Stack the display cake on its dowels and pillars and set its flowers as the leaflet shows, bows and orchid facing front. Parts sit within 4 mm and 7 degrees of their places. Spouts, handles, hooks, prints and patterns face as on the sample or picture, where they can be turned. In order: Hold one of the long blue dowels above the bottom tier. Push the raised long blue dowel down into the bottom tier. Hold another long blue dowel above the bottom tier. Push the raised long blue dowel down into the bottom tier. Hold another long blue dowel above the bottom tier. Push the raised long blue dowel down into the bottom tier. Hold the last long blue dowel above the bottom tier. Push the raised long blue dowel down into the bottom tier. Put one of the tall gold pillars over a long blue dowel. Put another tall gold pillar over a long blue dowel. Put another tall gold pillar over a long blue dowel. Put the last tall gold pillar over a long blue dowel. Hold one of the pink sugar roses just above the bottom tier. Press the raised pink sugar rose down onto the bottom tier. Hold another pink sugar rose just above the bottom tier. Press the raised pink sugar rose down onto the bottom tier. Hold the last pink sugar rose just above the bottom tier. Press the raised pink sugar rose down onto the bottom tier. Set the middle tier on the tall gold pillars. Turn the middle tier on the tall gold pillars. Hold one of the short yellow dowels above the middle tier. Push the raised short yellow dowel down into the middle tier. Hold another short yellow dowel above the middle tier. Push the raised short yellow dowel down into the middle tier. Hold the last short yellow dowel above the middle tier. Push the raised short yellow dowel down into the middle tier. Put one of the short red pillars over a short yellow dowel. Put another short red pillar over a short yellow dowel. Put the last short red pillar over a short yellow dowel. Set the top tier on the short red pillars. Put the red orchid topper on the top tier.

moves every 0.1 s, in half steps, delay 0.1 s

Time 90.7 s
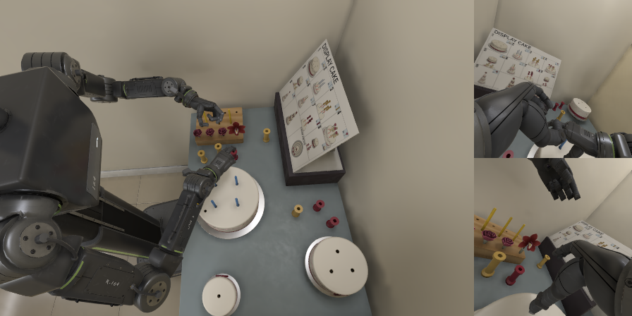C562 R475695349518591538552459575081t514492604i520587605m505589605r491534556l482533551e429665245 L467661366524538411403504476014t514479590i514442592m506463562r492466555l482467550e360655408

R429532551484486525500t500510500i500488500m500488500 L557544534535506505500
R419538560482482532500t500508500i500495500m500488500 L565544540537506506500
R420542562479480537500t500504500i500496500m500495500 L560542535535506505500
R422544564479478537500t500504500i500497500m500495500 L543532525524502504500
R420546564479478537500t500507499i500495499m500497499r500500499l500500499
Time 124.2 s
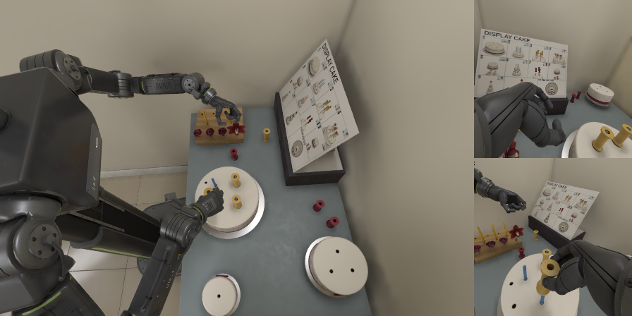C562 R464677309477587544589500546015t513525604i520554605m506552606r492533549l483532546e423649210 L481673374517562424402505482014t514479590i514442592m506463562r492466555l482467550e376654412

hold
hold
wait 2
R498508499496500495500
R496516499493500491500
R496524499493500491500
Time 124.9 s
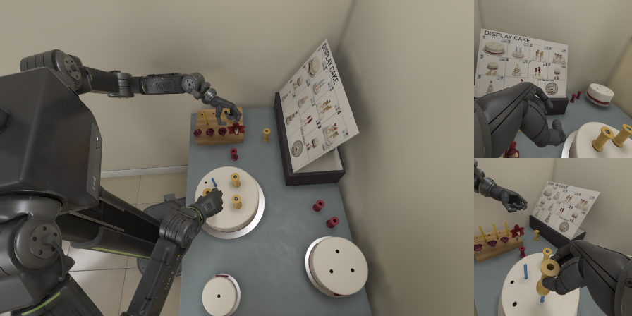C562 R464677308477587544588500547015t513525604i520554605m506552606r492533549l483532546e422649210 L481673374517562424402505482014t514479590i514442592m506463562r492466555l482467550e376654412

R496530499
R498544499499500496500
R498556499
R499570498
R500572500
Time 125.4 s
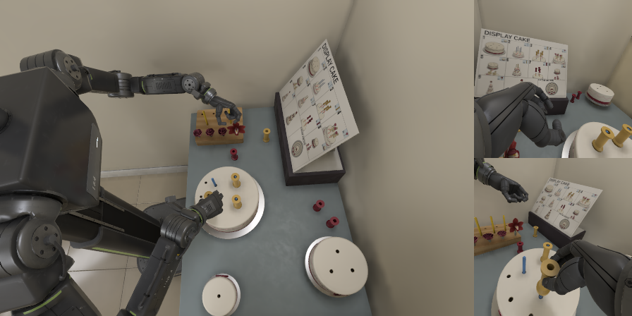C562 R463685308481589541588497547015t513525604i520554605m506552606r492533549l483532546e419651211 L481673374517562424402505482014t514479590i514442592m506463562r492466555l482467550e376654412

R500566500
R500552500
R500530500
R499514498
hold
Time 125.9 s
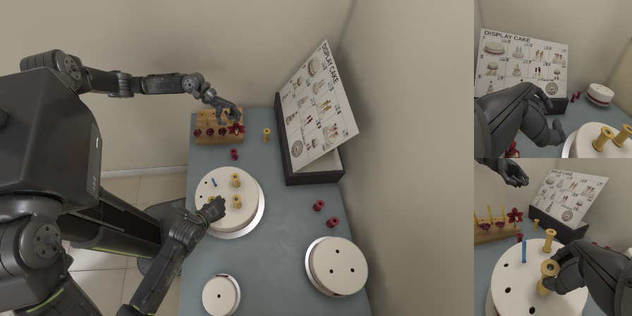C562 R464698309481589541588497547015t513525604i520554605m506552606r492533549l483532546e416654213 L481673374517562424402505482014t514479590i514442592m506463562r492466555l482467550e376654412

hold
hold
Rt501508498i499496499m500495498l500499501
Rt500503500i500499500m500498500l500500501
Rt500499500i500501500m500501500l500501500
Rt500499500i500501500m500502500l500501499
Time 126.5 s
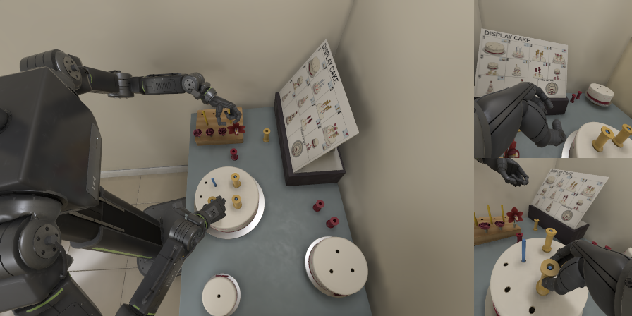C562 R464699308481589541588497547016t513525605i520554605m506552606r492533549l483531547e416654213 L481673374517562424402505482014t514479590i514442592m506463562r492466555l482467550e376654412

Rt500498500i500502500m500502500
Rt500498500i500503500m500503500
Rt500495500i500506500m500507500r500500501l500500501
Rt500490500i500510500m500512500r500500503
Rt500489500i500510500m500512500
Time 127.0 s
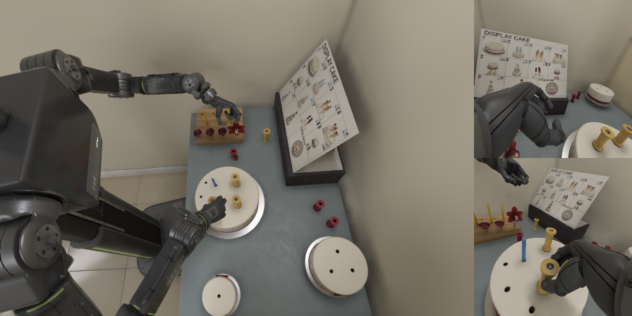C562 R464699308481589541588497547026t513520605i520560605m506558606r492533549l482532546e416654213 L481673374517562424402505482014t514479590i514442592m506463562r492466555l482467550e376654412

Ri500506500l500500501
Rr499500502l500500501
Rm499500500l500500502
Rr500500502
Rr500500502
Rl500501501
Rr500500501
hold
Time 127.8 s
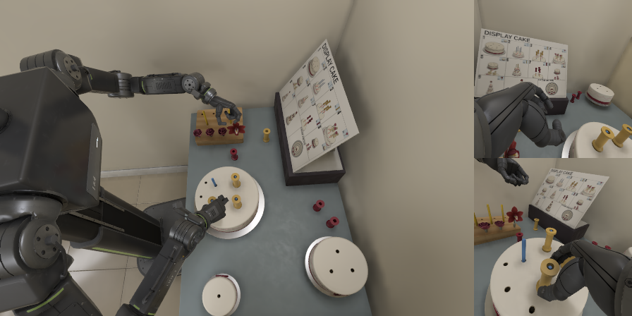C562 R464699308481589541588497547044t513510605i520567605m505567606r492533555l482532549e416654213 L481673374517562424402505482014t514479590i514442592m506463562r492466555l482467550e376654412

hold
Lt500500501i500499502m499500501
Lt500505507i500492508m499500510
Lt500516513i501481513m498488530
Lt499526512i504474510m499469539
Lt499525505m501452530
Lt499516500i505491500m501464514
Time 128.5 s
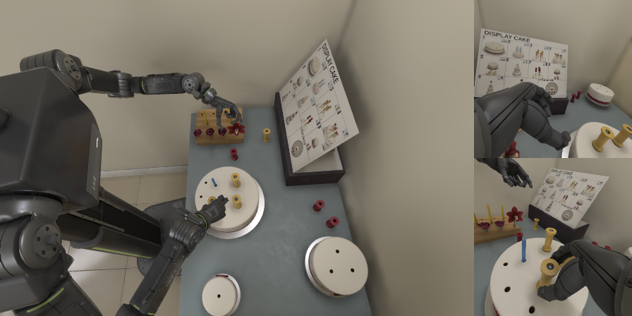C562 R464699308481589541588497547044t513510605i520567605m505567606r492533555l482533550e416654213 L481673374517562424402505482045t514495603i515422605m504452592r492466555l482467550e376654412

Lt499507499i503496499m501477502
Lm501490499
hold
hold
Lm500499500
Re475518515
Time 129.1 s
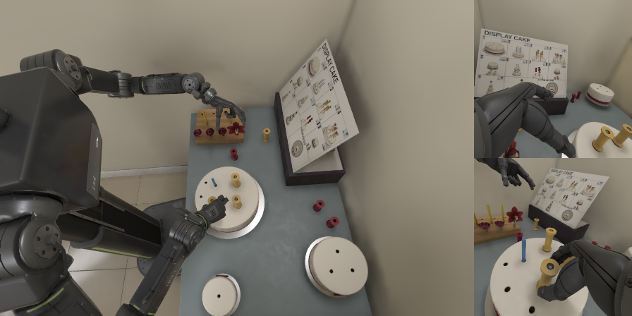C562 R464699308481589541588497547044t513510605i520567605m505567606r492533555l482533550e416654213 L481673374517562424402505482081t513511603i520411604m506411605r492466555l482467550e376654412

Re450534531
Re432544546
Re432542553
hold
Re475516524
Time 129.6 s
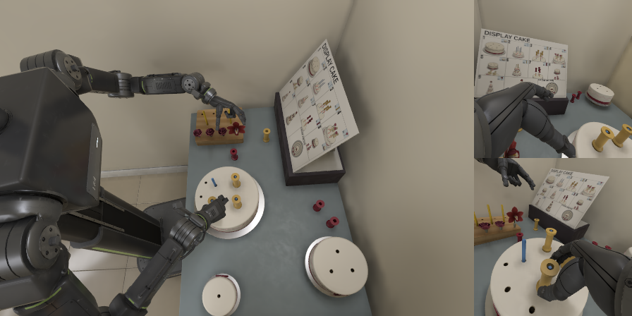C562 R464699308481589542588497547044t513510605i520567605m505567606r492533555l482533550e407660219 L481673374517562424402505482081t513511603i520411604m506410605r492466555l482467550e376654412

hold
hold
hold
hold
R498480499 L517492508503496503500t500496501i500507501m500504500
R498464499 L541484520508492506500t500490501i500513501m500510500
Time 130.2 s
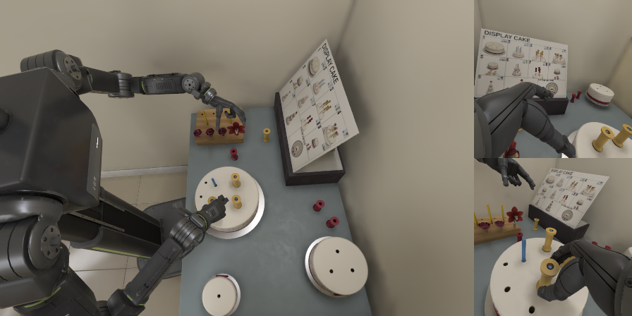C562 R464699308481589541588497547044t513510605i520567605m505567606r492533555l482533550e403662222 L481673374517562424402505482081t513511603i520411604m506410605r492466555l482467550e376654412

R499450498 L574474533515486508500t500488501i500514501m500512500
R499450498502500499500 L596468544522482510500t500487500i500512500m500512500
R497452488504504501500 L610472552527478513500t500488500i500505500m500512500
R494460473508508500500 L611486554529476515500t500495500i500504500m500505500
R494486441515516500500 L600516551532472516500t500495500i500503500m500505500
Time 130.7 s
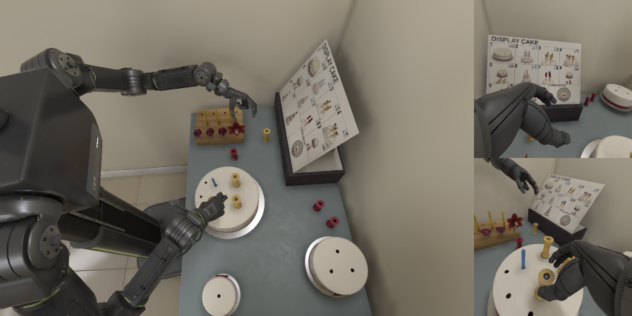C562 R464690308481589542588496547044t513510605i520567605m505567606r492533555l482533550e404661220 L496669382520571432404501473054t513494604i520429606m505427605r492466555l482467550e391652412

R497512418520520498500 L581548544534472517500t500495500m500502500
R502530406521522500500 L558578536536470517500t500486499i500506500m500506499r500500499l500499499
R510534412518520499500 L541600528536470517500t500498500i500501500m500502500r500500501l501500500
R510534441514516498500 L527616521536470517500t500503500r500500501
R506532469510510499500 L518626520534472517500l500500501
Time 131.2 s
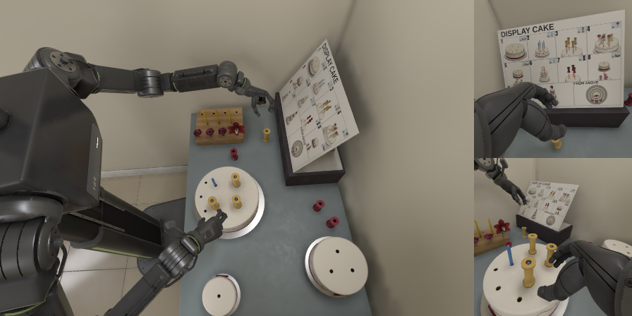C562 R465691293488583555594492534044t513510605i520567605m505567606r492533555l482533550e395651208 L514680392521587455411497454037t513483604i520434606m505434605r492466555l482467549e408650406

R499524490 L511632518532474516500
L509628516529478515500
L505612511524482512500
L504588507517486510500
L499554502
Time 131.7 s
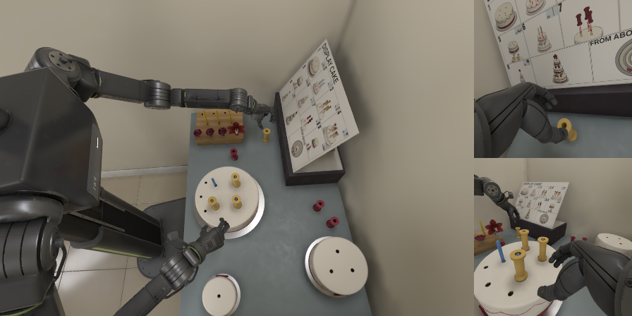C562 R466696289490580559595490529044t513510605i520567605m505567606r492533555l482533550e394649206 L517707397516596478421499439044t513489604i520433606m505433605r492466556l482467550e417653394

L498524501
L496506501502498499500
hold
L496500501502500499500
hold
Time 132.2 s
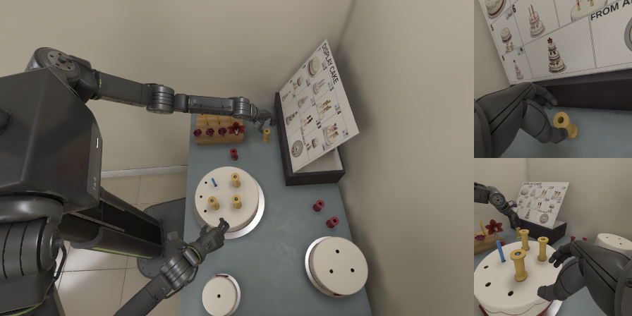C562 R466696289490580559595490529044t513510605i520567605m505567606r492533555l482533550e394649206 L517714398514597483424500436044t513489604i520433606m505433605r492466556l482467550e419653390

hold
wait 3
R499498502 L499498502
hold
hold
hold
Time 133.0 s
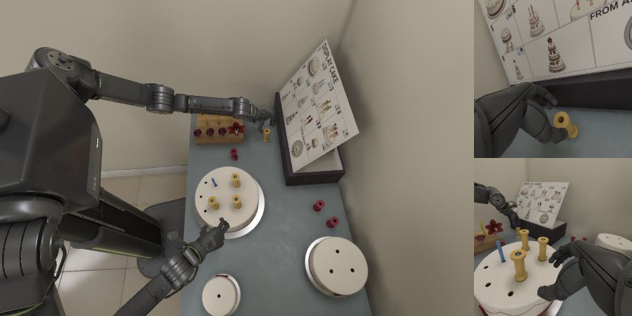C562 R466695289490580559595490529044t513510605i520567605m505567606r492533555l482533550e394650206 L517714398514598483423500436044t513489604i520433606m505433605r492466556l482467550e419653390

L498516501
L498536501
L498552501
L500552500
L500536500
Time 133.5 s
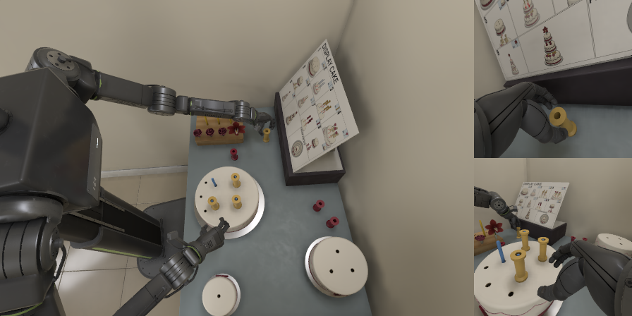C562 R466695289490580559595490529044t513510605i520567605m505567606r492533555l482533550e394650207 L517721398514598483423500436044t513489604i520433606m505433605r492466556l482467550e421653388

L498518499
hold
hold
hold
Lt500497500i500503500m500503500
Lt500494500i500505500m500505500
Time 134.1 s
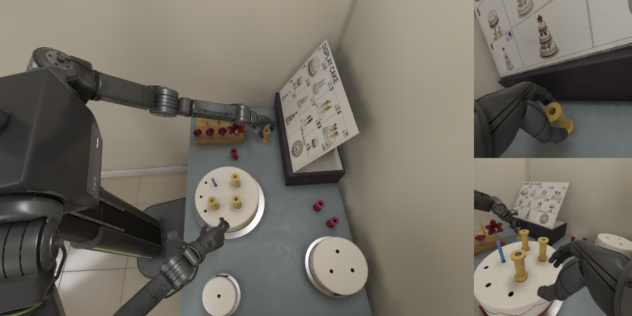C562 R466695289490580559595490529044t513510605i520567605m505567606r492533555l482533550e394650207 L518724398514598483423500436044t513489604i520433606m505433605r492466556l482467550e424652386

L498498501i500505500m500505500
Lt500495500i500506500m500505500
Lt500496500i500506500m500505500
Lt500496500i500506500m500505500
Lt500496500i500506500m500505500
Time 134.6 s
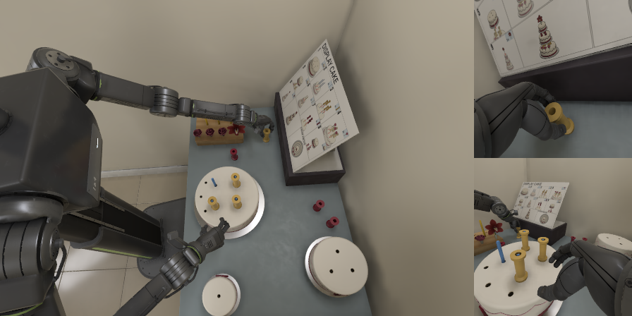C562 R466695289490580559595490529044t513510605i520567605m505567606r492533555l482533550e394650207 L518724398514598483423500436029t513482604i520441606m505440605r492466556l482467550e424652386

Lt500496500i500506500m500505500
Lt500496500i500506500m500505500
Lt500495500i500506500m500505500
Lt499500500i500501500m500505500
Li500501499m500506500
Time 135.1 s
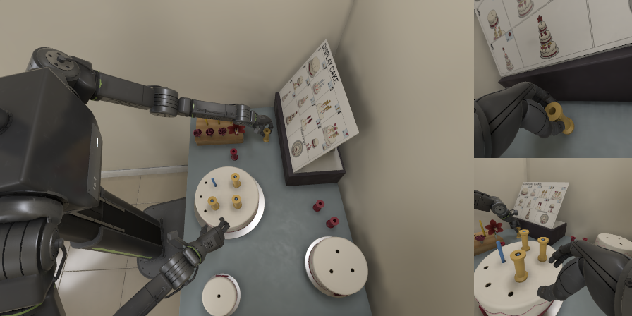C562 R466695289490580559595490529044t513510605i520567605m505567606r492533555l482533550e394650207 L518724398514598483423500436018t513478605i520448606m505447605r492466556l482467550e424652386

Lt500495499i499505499m500501499
Lt501488497i499507498m500502498r500500498l501500499
Lt501485496i499508498m500503498l501500498
Lr500500497
Lt502487497l501500498
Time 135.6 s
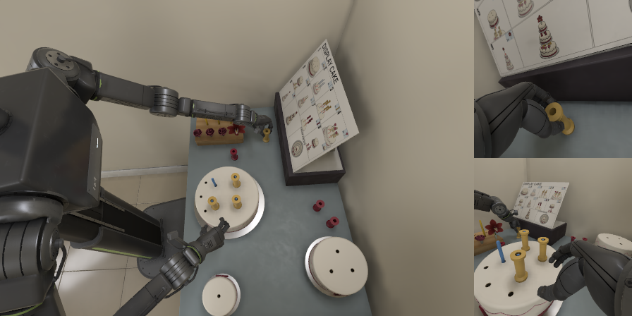C562 R466695289490580559595490529044t513510605i520567605m505567606r492533555l482533550e394650207 L518724398514598483423500436015t512477604i520450606m506450605r492466554l482467549e424652386

Lm499504498r500500498l500500498
Lr500500498l500500498
hold
Lr500500498l501501500
hold
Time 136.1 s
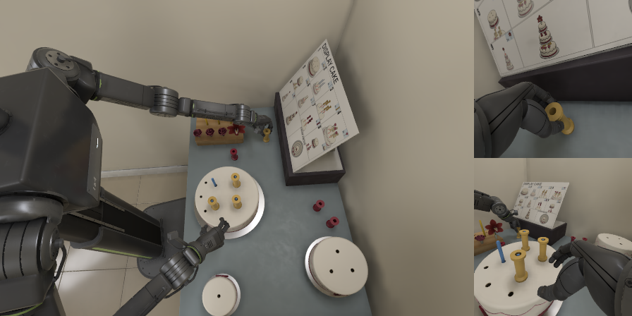C562 R466695289490580559595490529044t513510605i520567605m505567606r492533555l482533550e394650207 L518724398514598483423500436014t512477605i521450606m505450605r492467551l483467546e424652386

hold
Ll501501500
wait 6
L498484501
L495468497500504500500
L482450482500512500500
L464440462500524500500
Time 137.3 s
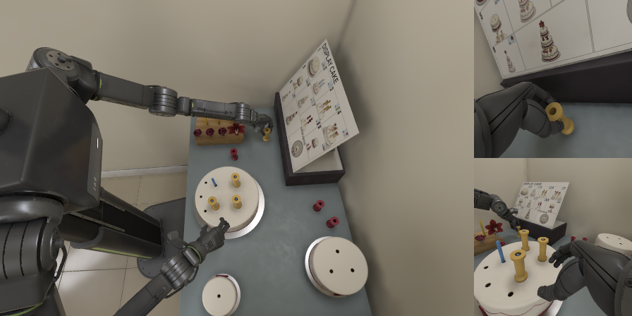C562 R466695289490580559595490529044t513510605i520567605m505567606r492533555l482533550e394650207 L517721398514598483423500437014t512477605i521450606m505450605r492467550l483469546e423652387

L447436438500534500500e425524550
L432438422500544500500
L427448412498548501500
L427456412498550501500
L433460419498550501500
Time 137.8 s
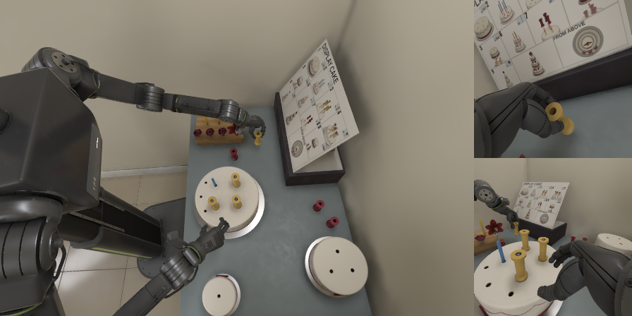C562 R466695289490580559595490529044t513510605i520567605m505567606r492533555l482533550e394649206 L506709383509598481408501460014t512477605i521450606m505450605r492467550l483469546e408657396

L437462424498550501500
L441462430498550501500
L443462431498548501500
L446460434498548501500
L447458436498548501500
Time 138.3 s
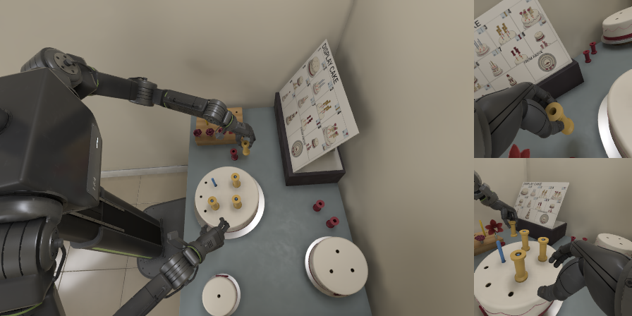C562 R466695289490580559595490529044t513510605i520567605m505567606r492533555l482533550e394650207 L493701367502598479400501494014t512477605i521450606m505450605r492467550l483469546e399656404

L447456436498550501500
L445454437498550501500
L444450435499550502500
L444446433498550501500
L440442428500550500500
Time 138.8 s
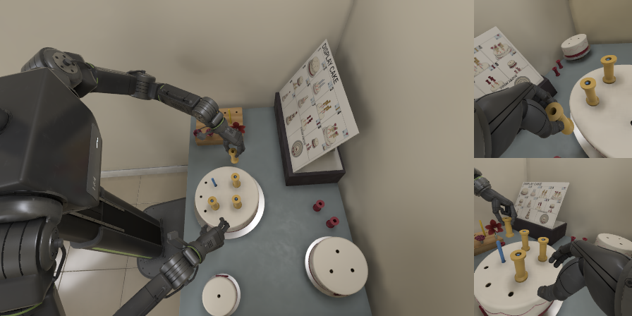C562 R466695289490580559595490529044t513510605i520567605m505567606r492533555l482533550e394650207 L481691354494598479405500530014t512477605i521450606m505450605r492467550l483469546e398653409

R498500501 L437438424500548500500
L431436418501548502500
L428440416499546502500
L438460426498538501500
L451482445498530501500
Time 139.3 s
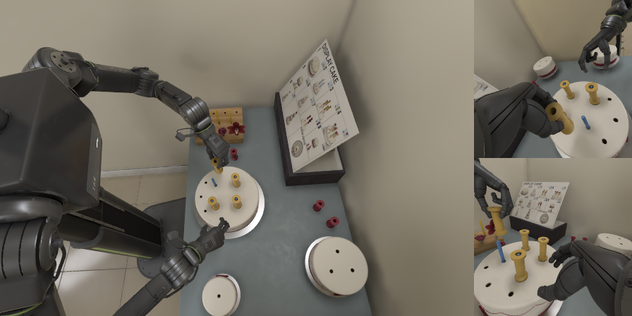C562 R466696289490580559595490529044t513510605i520567605m505567606r492533555l482533550e394650207 L469679339488598483419500558014t512477605i521450606m505450605r492467550l483469546e402650410

L470498469
L485502485
hold
hold
hold
hold
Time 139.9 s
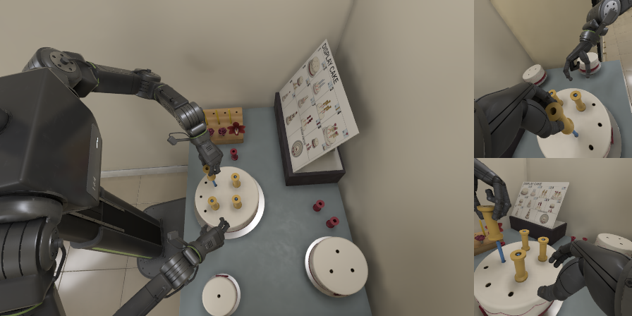C562 R466696289490580559595490529044t513510605i520567605m505567606r492533555l482533550e394650207 L463678331485598484427500568014t512477605i521450606m505450605r492467550l483469546e404651408

hold
L500508500498500501500
L501518498497500503500
L499528498
L499534498
L498546501
L498558501
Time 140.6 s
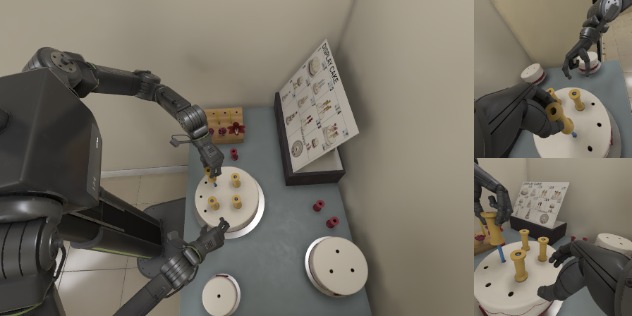C562 R466696289490580559595490529044t513510605i520567605m505567606r492533555l482533550e394650207 L463682331484597482427500568014t512477605i521450606m505450605r492467550l483469546e403652408

L499568502
L499568502
L499560502
L498546501
L500528500
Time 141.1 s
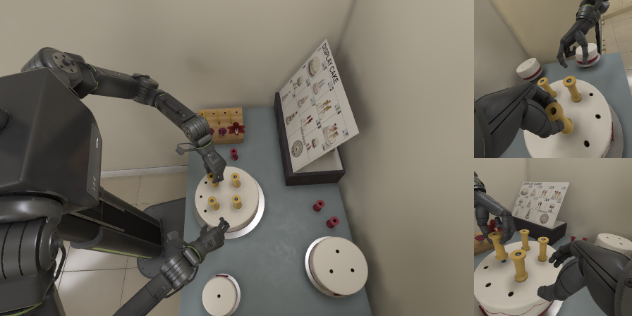C562 R466696289490580559595490529044t513510605i520567605m505567606r492533555l482533550e394650207 L463695331484597482427500569014t512477605i521450606m505450605r492467550l483469546e400655406

hold
L498502501
hold
hold
Lt501494499i499504499m500502499
Lt500501500i500501500m500501500
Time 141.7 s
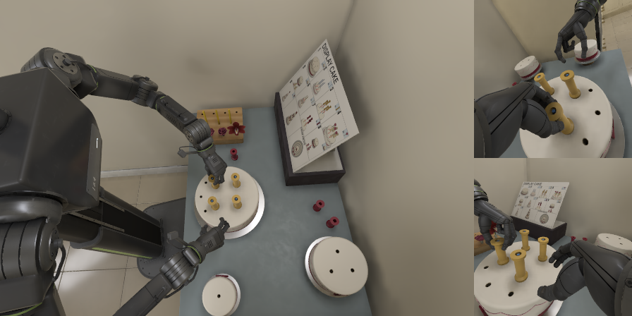C562 R466696289490580559595490529044t513510605i520567605m505567606r492533555l482533550e394650207 L464699331484597482427500568014t512477605i521450606m505450605r492467550l483469546e399655405

Li500499500m500499500
Lt500501500i500498500m500498500
Lt500501500i500497500m500497500
Lt500503500i500497500m500497500
Lt500507499i500490499m500491500r500500502l500500501
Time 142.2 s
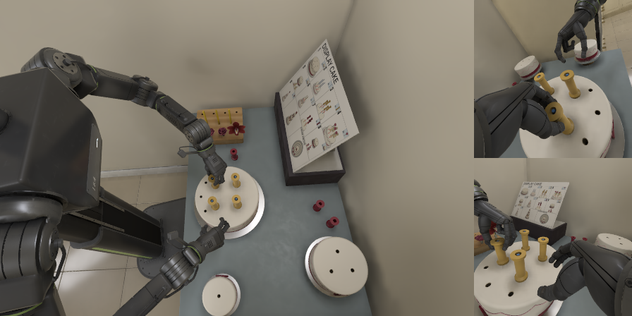C562 R466696289490580559595490529044t513510605i520567605m505567606r492533555l482533550e394650207 L463699331484597482427500568019t512479605i521447606m505448605r492467550l483469546e399655405

Lt500512500i499486499m500486500r500500503
Lt501508500m500488500l499499503
Lr500499503
Lm500497500r500500502l500499502
hold
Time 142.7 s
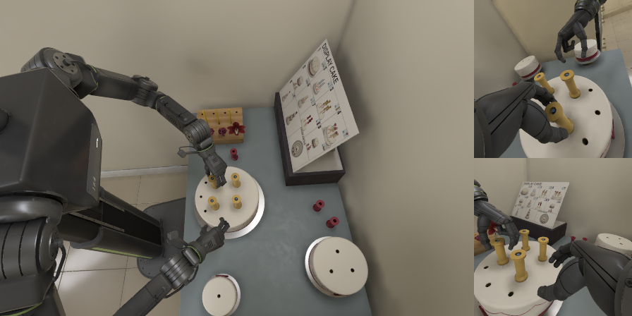C562 R466696289490580559595490529044t513510605i520567605m505567606r492533555l482533550e394650207 L463699331484597482427500568043t512489605i520433605m505434605r492467553l482468548e399655405

Lr500500501
Lt500499500
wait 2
Rt503502500i500503500m500501500r500500501
Rt524513499i501516498m500510501r500499504l500500501
Rt541533489i502535491m500530500r498507529l500499511
Rt541551474i502540484m499546490r495542545l494518534
Rt517558463i501534480m499547480r492580526l486555531
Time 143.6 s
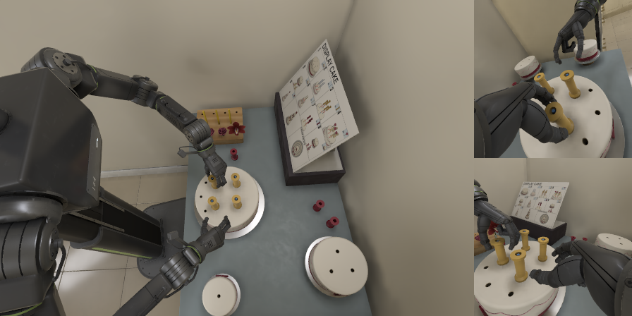C562 R466696289490580559595490529048t547531600i521593601m505589607r492534575l482532557e394650207 L463699331484597482427500568044t513489605i520432605m505432605r492466555l482467550e399655405

Rt492547468i501518486m499530481r494578497l482565511
Rt486526482i500508492r499547481l489548490
Rt491508496i499499500m499503497r501513491l497519489
Rt497495505i494481515m499486510r501497503l500504497
Rt494483510i492454524m499441517r502463516l502483509
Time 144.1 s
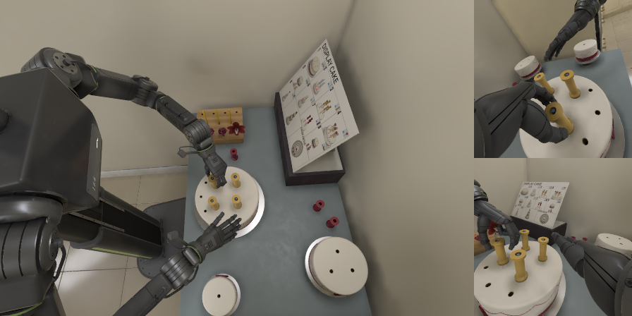C562 R466696289490580559595490529025t550585565i521617586m504627588r485618586l466599576e394650207 L463699331484597482427500568044t513489605i520432605m505432605r492466555l482467550e399655405

Rt486471509i494434518m501416489r505427501l510448507
Rt476464500i498442505m502432465r506428469l514437481
Rt477469494m502469464r504457455l511456467
Rt483480494i501488497r502488469l507485471
Rt492491497m500498494
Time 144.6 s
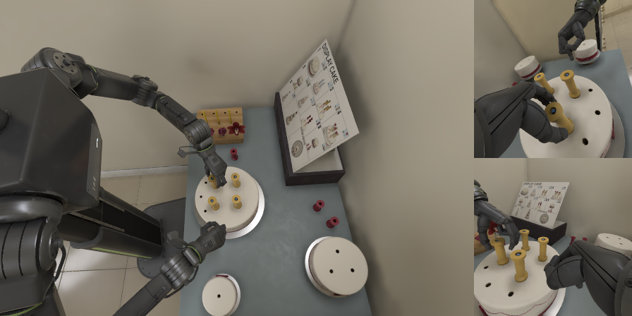C562 R466696289490580559595490529000t525544571i515538604m505537568r491535561l480532559e394650207 L463699331484597482427500568044t513489605i520432605m505432605r492466555l482467550e399655405

Rt495497497m500500495l501500495
R504494501502502499500t496499497r500500499l500500496 L498488501t500503500i500497500m500497500
R518484503502506499500t498499499 L498468501
R537472504506514500500t499499499 L498450501
R555460503508524500500t499500498 L498442501500502500500
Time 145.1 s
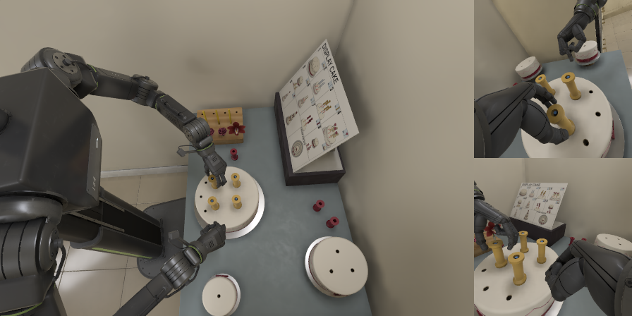C562 R468694290492580560596490527000t520536570i515539604m505537562r492534556l481532550e394650207 L463696331484597482427500568049t513491605i520430605m505430605r492466555l482467550e399655405

R569456493513530501500i499501500 L501436510499506498500
R573458477513532501500t499501498 L504426528501512496500
R565470467513530501500 L512434559503520495500
R553482466508524500500i500501501 L520454592503526495500
R535492476506516498500t499501499 L525484618502530493500
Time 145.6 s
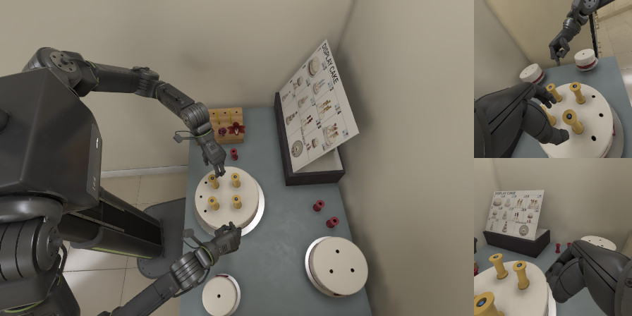C562 R483686286504574567599489506000t519536568i515538604m505537562r492534556l481532550e395656214 L465682337485598485433501574050t513492605i520429605m505430605r492466555l482467550e402650410

L526508630504534491500
R505498496i500502501 L521526631506536490500
R500498500500500500500 L512538632506540490500
L499544629505540488500
L485550625505542488500
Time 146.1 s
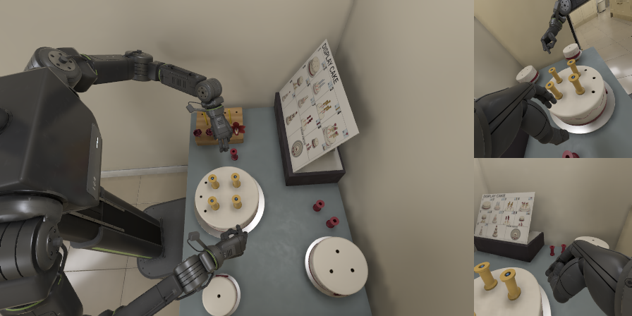C562 R486686284508573568599489501000t518537568i515541605m505537562r492534556l481532550e395657215 L469686365488599491454503589050t513492605i520429605m505430605r492466555l482467550e400641421

L465554620507540488500
L447558613507538490500
L433562602506536490500
L427570594506534492500
R498500499 L433572577504528493500
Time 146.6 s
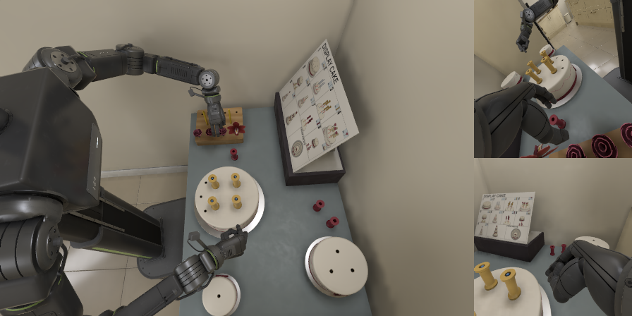C562 R486686284507573568599489501000t518537568i515541605m505537562r492534556l481532550e396657215 L460698390494600497481502598050t513492605i520429605m505430605r492466555l482467550e392637425

L449568556505522495500
L469552532503514497500
L485530515
hold
hold
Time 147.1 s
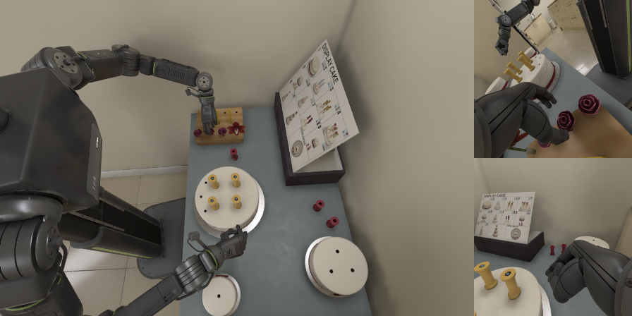C562 R486686284507573568599489501000t518537568i515541605m505537562r492534556l481532550e396657215 L452710399497600499494500600050t513492605i520429605m505430605r492466555l482467550e387638426

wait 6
L499498498
hold
hold
L501516496
L502534493
L502548493
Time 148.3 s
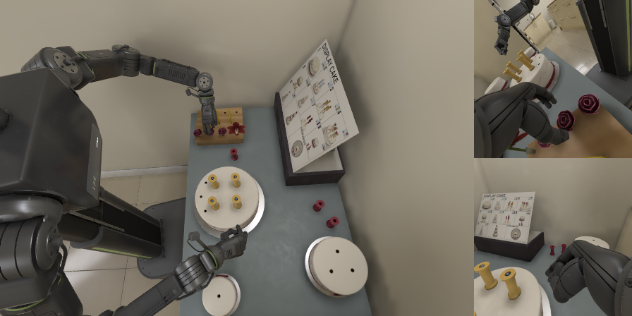C562 R486686284507573568599489501000t518537568i515541605m505537562r492534556l481532550e396657215 L452710399497600500494500600050t513492605i520429605m505430605r492466555l482467550e387638425

R499500498 L499548496
L498534499
hold
R498498499
hold
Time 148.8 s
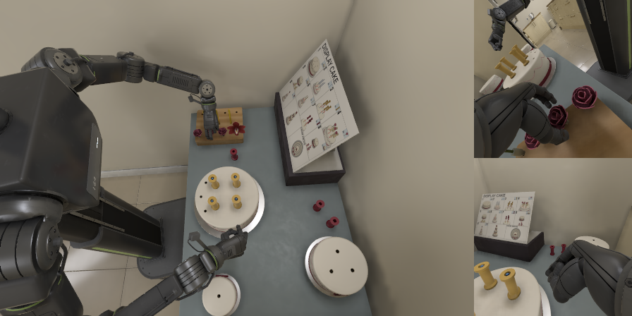C562 R486686284507573568599489501000t518537568i515541605m505537562r492534556l481532550e396657215 L453719398497600500494500600050t513492605i520429605m505430605r492466555l482467550e390643422

hold
R480504495496498495500 Lt500495500i500505500m500505500
R462510490493498490500
R438522472484494482500 Lt500495500i500505500m500505500
R425530455480492474500 Lt500496500i500505500m500505500
R430538449480492474500 Lt500496500i500505500m500505500
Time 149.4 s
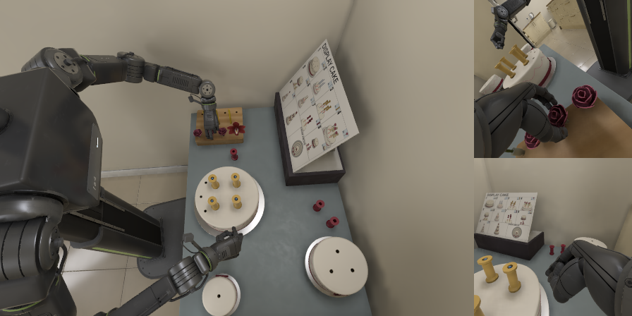C562 R481687282510575565599484503000t518537568i515541605m505537562r492534556l481532550e390655213 L453719398497600500494500600040t513487605i520434605m505434605r492466555l482467550e390643422

R446540457483494478500 Lt500496500i500505500m500505500
R470530473 Lt500501500i500505500m500505500
Lt500498500i500501500m500501500
L500500500t500492498i500502499m500501499r500500499l500500499
Lt500489498r500500497l500500498
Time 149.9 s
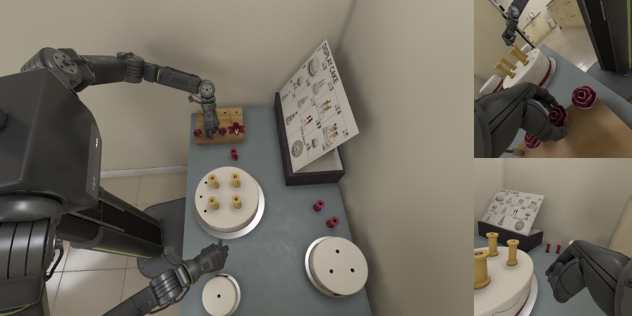C562 R472694274519580558595471509000t518537568i515541605m505537562r492534556l481532550e380648208 L453719398497600500494500600034t513487605i520440606m505440605r492466555l482467550e390643422

Li499504499m500503499l501500498
Lt501493499m500505499r500500498l501500498
Lr500500498l501500498
Lr500500498l500500498
hold
